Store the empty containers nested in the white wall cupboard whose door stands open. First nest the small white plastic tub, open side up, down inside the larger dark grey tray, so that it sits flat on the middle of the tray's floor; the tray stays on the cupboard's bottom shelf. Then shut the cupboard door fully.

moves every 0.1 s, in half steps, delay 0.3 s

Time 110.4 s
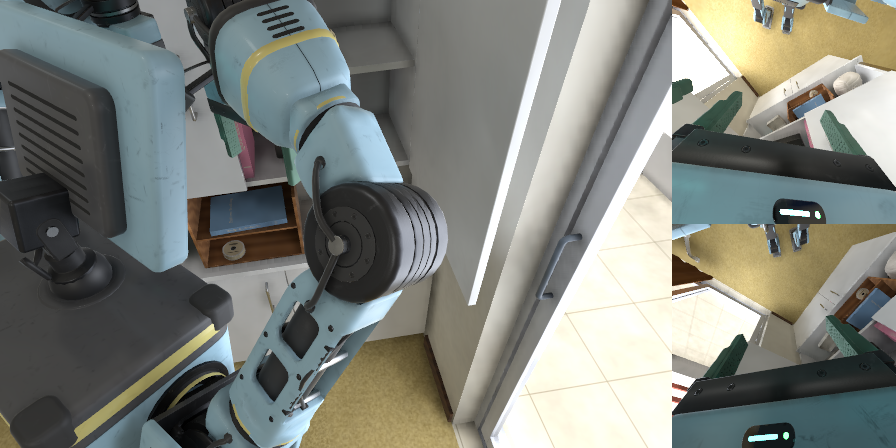C545 R472596375499600500420500560110e508570313 L425583403501600500421501561110e360567415

hold
R503502498500504503500 L507504502495498496500
R508506494498508504492 L516512505490496490500
R518512491497518510500 L536526508478490481500e494530542
R528518487498528517491 L556536511463484470495e492548563
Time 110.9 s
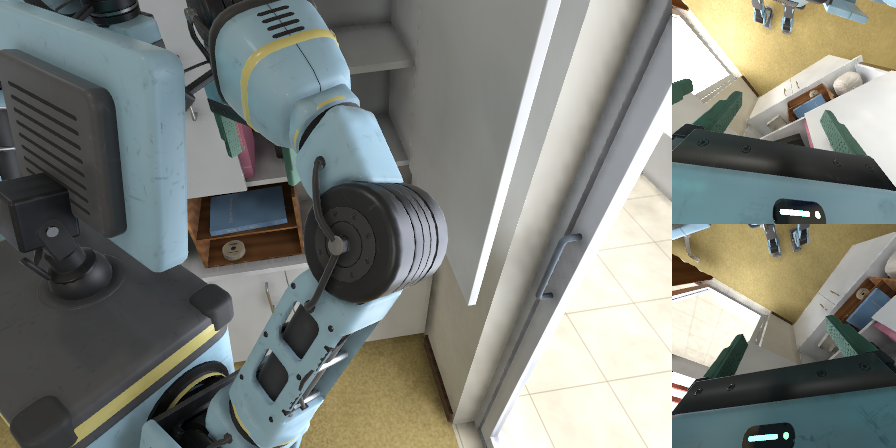C545 R472596374499600500421499561110e508570313 L426583403502600499420502560110e360568415

R538526481494540525500 L576548518451478462500
R546530475490548530491 L591554522442470456486
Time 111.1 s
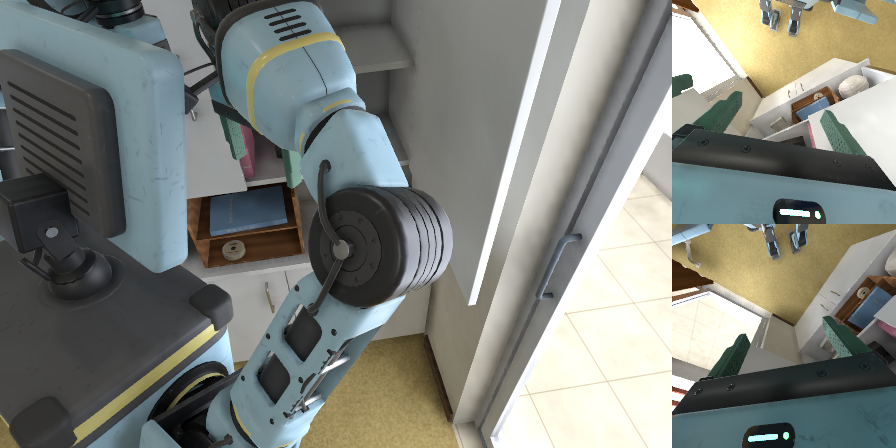C545 R474597373496600499425497566102e510571311 L429586404508599492419512557110e360570419

R550532473487554532500e552536446 L596554525438464454500e473576568
R551532472485554534490e558550451 L596552528440462457486e472576556
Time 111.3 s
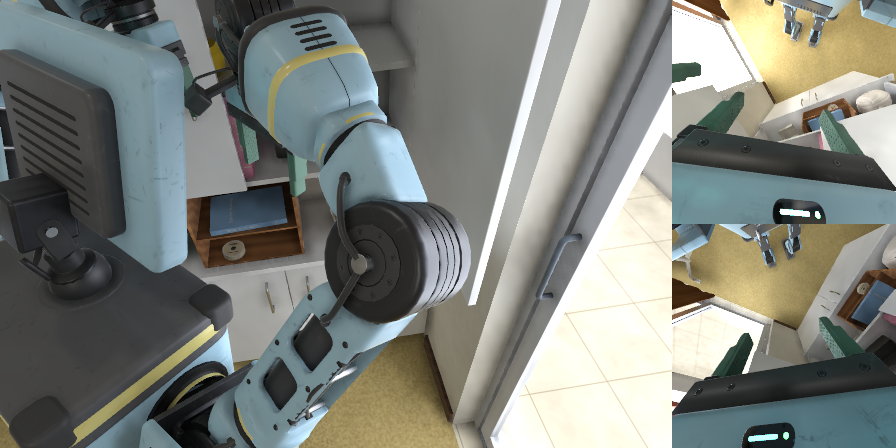C545 R478600371487599498435493576093e515574308 L437591406523594476418532547105e358577427

R550530470485552534500e560560453 L590548530444460459500e474572549
R552534473482552533491e553560450 L588550534450458463486e479570546
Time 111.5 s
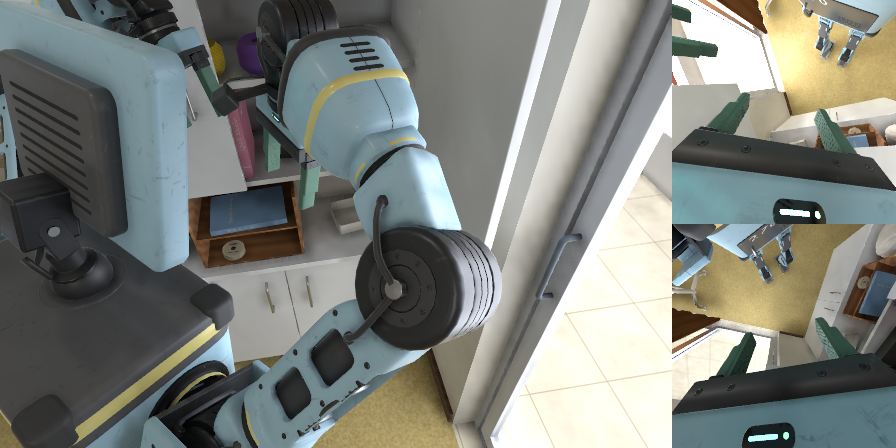C545 R483603369474597498453490588084e521578302 L448597408541582459420554526091e356585435

R554532472481552534500e541554444 L585546536454456465500e484562535
R552530473479550536491e534554445 L579544538458458467487e495552526
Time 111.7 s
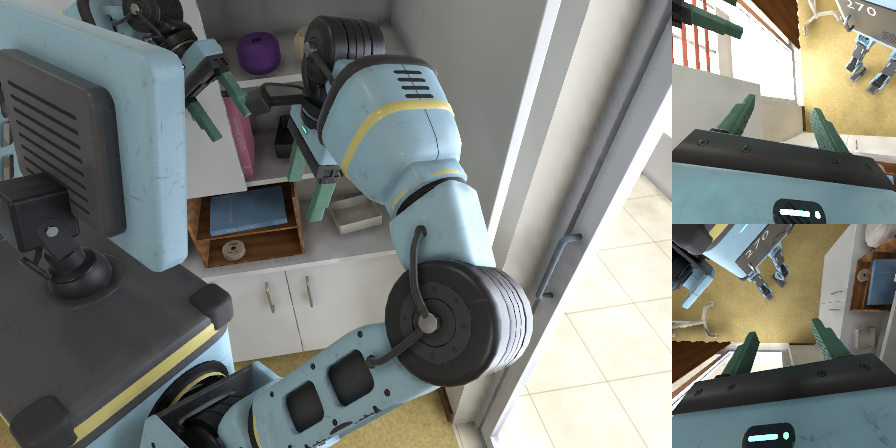C545 R488607365462592499473490596074e528584297 L457602411558565452427568503077e353592440

R552530473478548537500e530556447 L574544539462456469500
R552530476476546535491e526556451 L567546540464456472490
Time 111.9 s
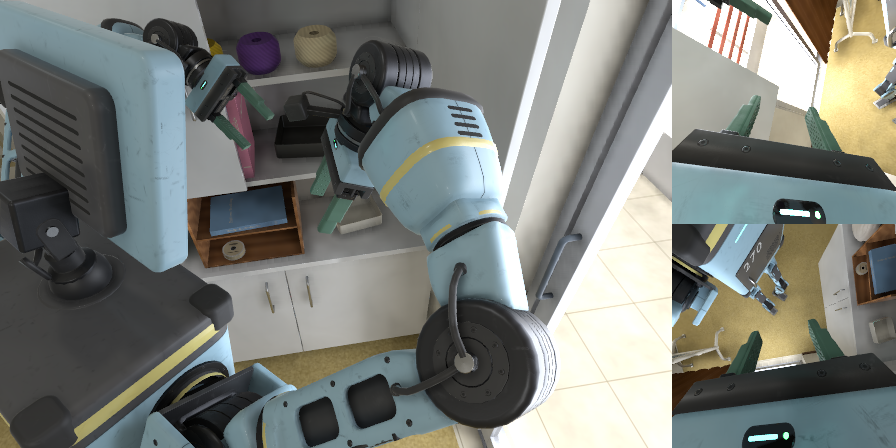C545 R494610363450587501493495600065e532590291 L467607415573548452437575479063e352599444

R554534475475546536500e520558447 L561546542466454475500
R551536474476546538490e522568449 L560548543469454476500
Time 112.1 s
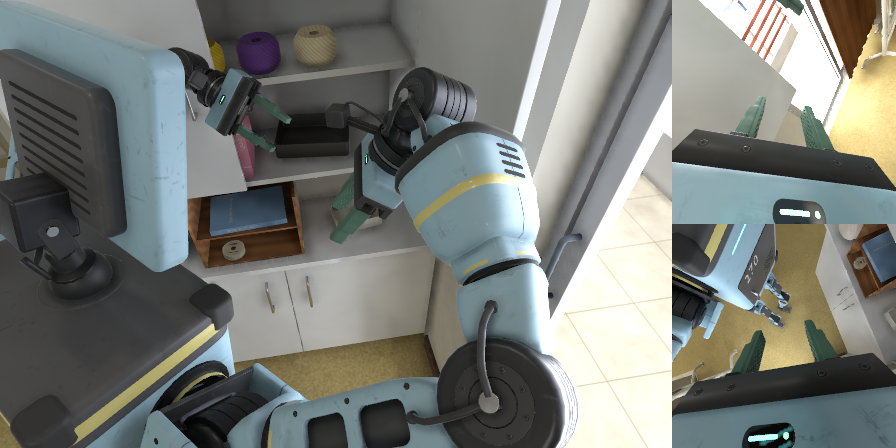C545 R500613359439579504512503599056e535596285 L475612420585533459451577459050e352604446

R548538474476546538500e516576445 L554548542472454476500
R548542477476546538491 L548550544472452479500
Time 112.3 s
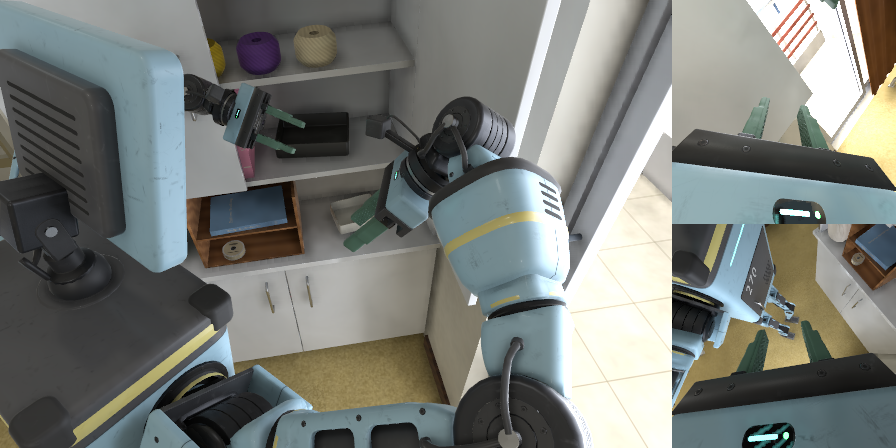C545 R505617357430571509527515595047e538603279 L481617424593520470466574442040e354606447

R546546478476546541500 L540552547473450480500
R546548478477546542490 L534556552472448483500
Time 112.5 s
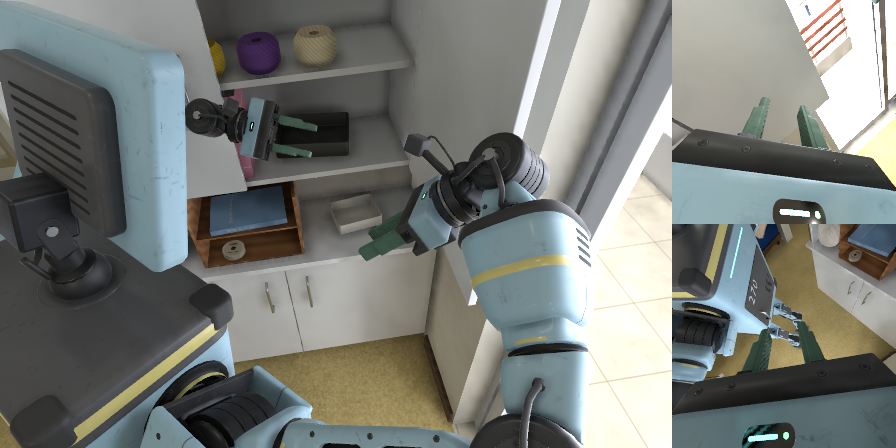C545 R511621354422561516540529587037e540611273 L488622429598509485483569430040e358606448

R546548478478542544500 L526560555471444484500
R549548478479540546491 L520566557469440486500
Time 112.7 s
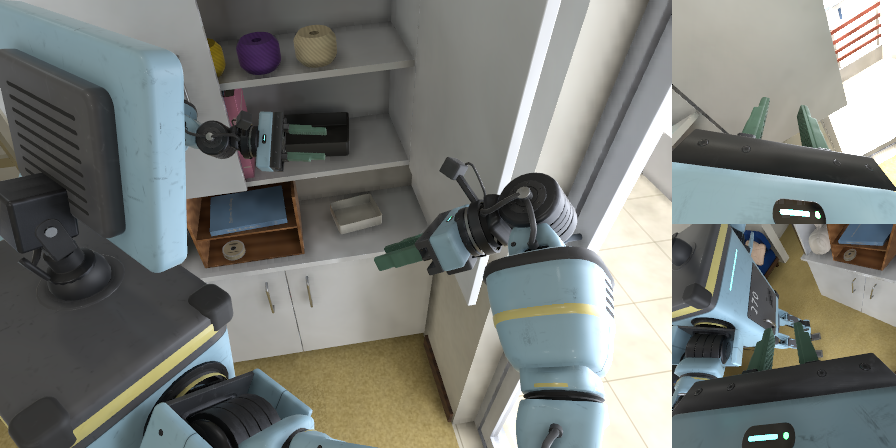C545 R516626351417550525549543576028e540619267 L492627434600501502501562421040e365606448

R549546478480538547500 L513574560466436485500
R547546480482536546500 L506582568462428486500
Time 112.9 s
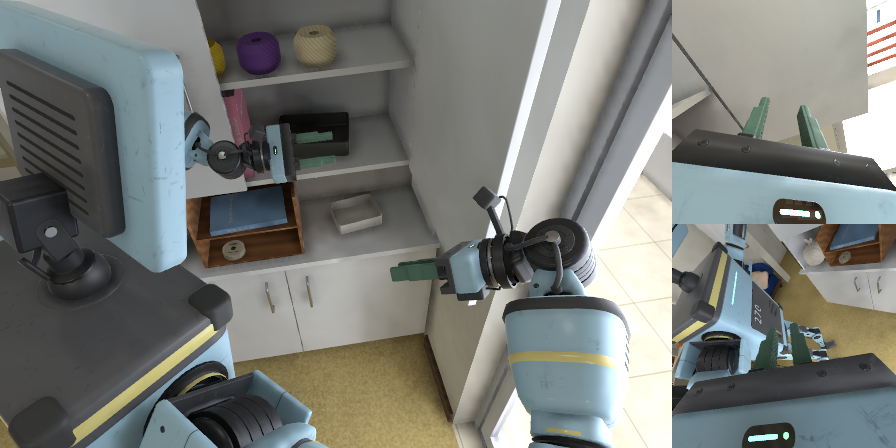C545 R521631349415539535552557563018e539626260 L495633440597497522521552417040e373608448

R543542480485530544500 L495592574455422486500
R540536483489524538492 L487594572450420487500e588570484
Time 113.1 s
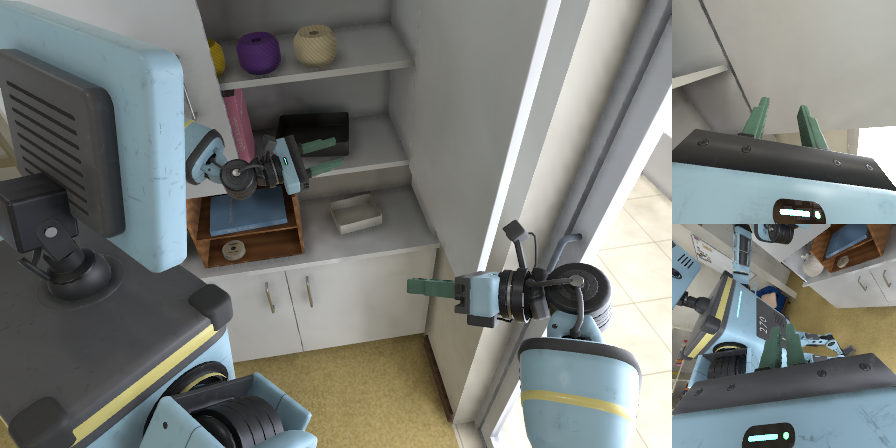C545 R526636347415527545549571551008e537632255 L497641446590496544542540419040e382613448

R530526487492518529500 L482588563453428490500e573562480
R518516491495512516500 L481574552460440493500e554554482
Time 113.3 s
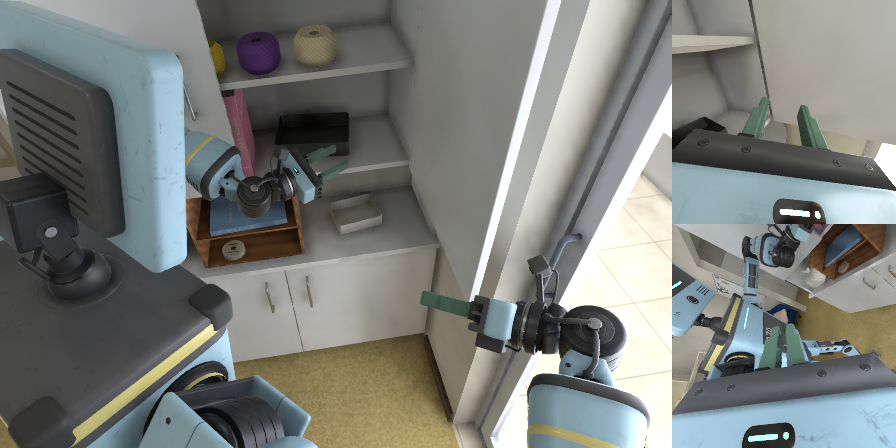C545 R531641344417515554542581542008e534637250 L496651454574501568565525429040e392621447

R508508497499506508500 L483552538468454494500e536538485
L487538522479470496500
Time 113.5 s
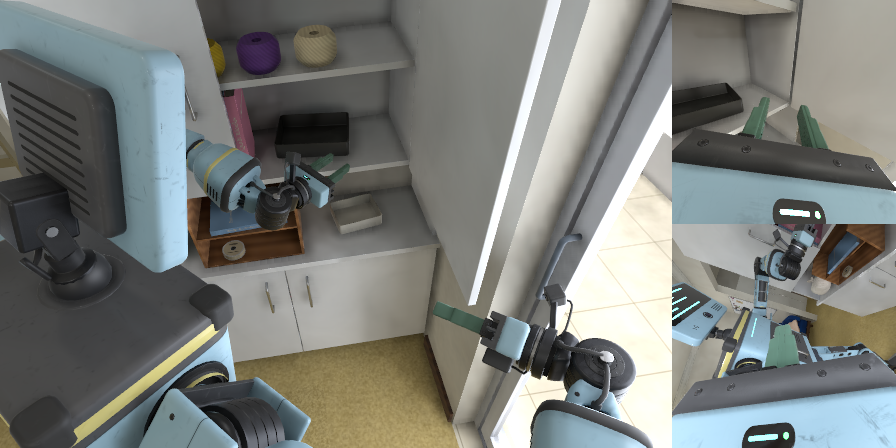C545 R534644343420507559534587536000e533640248 L494661462553512584583511445040e400628446

R500500500 L493518510489486498500
L500506503
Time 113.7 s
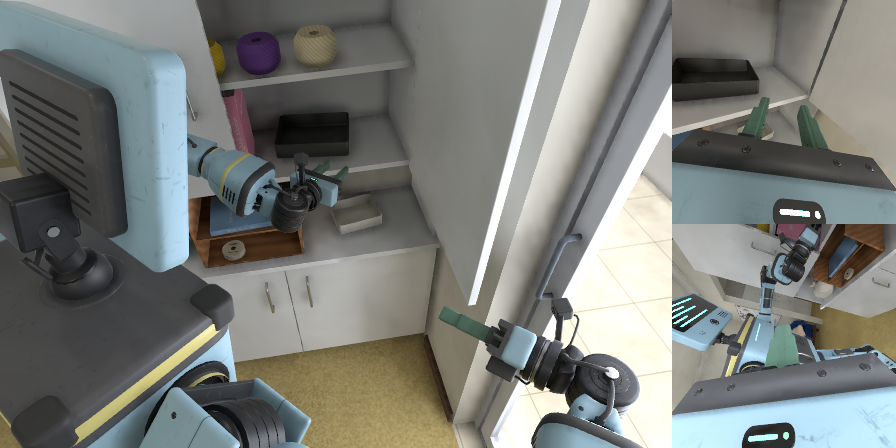C545 R535645342421505561532588534000e532641247 L493667466538522590592503460040e404633444

L500502500500498500500
hold
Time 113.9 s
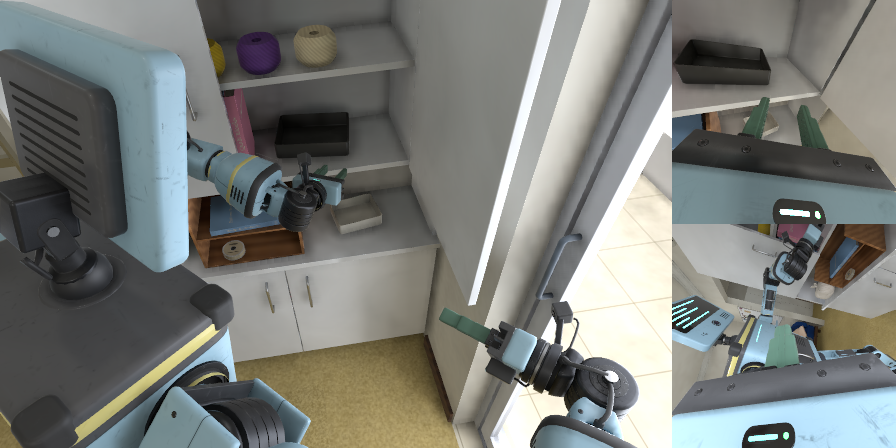C545 R535645342421505561532588535000e532641247 L492669467533526591594500466040e405634443

L500500500500500500500
R501504502498500501500 L501504502
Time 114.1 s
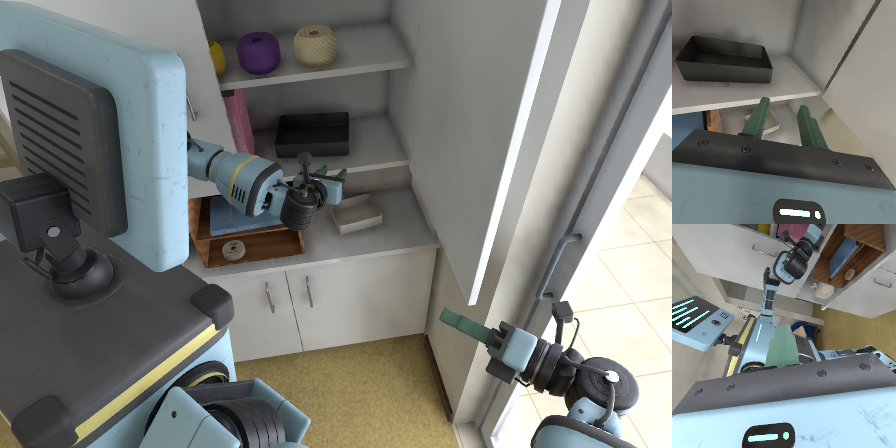C545 R535645342421505561532588535000e532641247 L492669467532526591594500467040e405634443

R501512502e502504503 L501514502498500501500e500520507
R502522503498500501500e502514503 L501526502e501538514
